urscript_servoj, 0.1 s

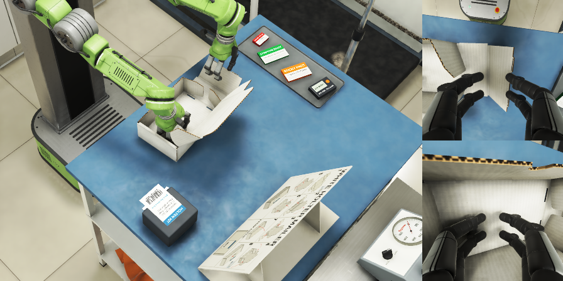R joints -8 9 51 21 48 -98 -60, 555 -54 22, -2 30 -95, -9 95 30, 23, tips 19 -19 146, 18 20 147, -18 20 146, -18 -20 146. L joints 1 0 40 65 53 -132 -35, 521 187 76, 1 -7 -100, -11 99 -8, 38, tips 18 30 147, 18 -24 146, -18 -24 146, -18 33 146. Torso joints 808. Base. Camera 1257 -805 1581, -32 43 -84, 73 68 7
servoj([-0.1371, 0.1611, 0.8986, 0.3728, 0.8344, -1.7099, -1.0548]) # right
rq_move(209) # right
set_thumb([0.019, -0.019, 0.146]) # right
set_index([0.018, 0.020, 0.147]) # right
set_middle([-0.018, 0.020, 0.146]) # right
set_ring([-0.018, -0.020, 0.146]) # right
servoj([0.0141, 0.0046, 0.7006, 1.1267, 0.9178, -2.3021, -0.6134]) # left
rq_move(178) # left
set_thumb([0.018, 0.030, 0.147]) # left
set_index([0.018, -0.024, 0.146]) # left
set_middle([-0.018, -0.024, 0.146]) # left
set_ring([-0.018, 0.033, 0.146]) # left
set_torso([0.808])
set_base([0.000, 0.000, 0.0000])

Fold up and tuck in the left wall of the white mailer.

servoj([-0.1303, 0.1812, 0.8466, 0.3637, 0.8312, -1.6730, -1.0919]) # right
rq_move(178) # right
set_thumb([0.016, -0.034, 0.150]) # right
set_index([0.018, 0.020, 0.146]) # right
set_ring([-0.018, -0.037, 0.150]) # right
servoj([0.0271, 0.0130, 0.6915, 1.1175, 0.9376, -2.2880, -0.6289]) # left
rq_move(202) # left
set_thumb([0.018, 0.022, 0.146]) # left
set_index([0.018, -0.020, 0.145]) # left
set_middle([-0.018, -0.020, 0.145]) # left
set_ring([-0.018, 0.023, 0.145]) # left
set_torso([0.807])
set_base([0.000, 0.000, 0.0002])
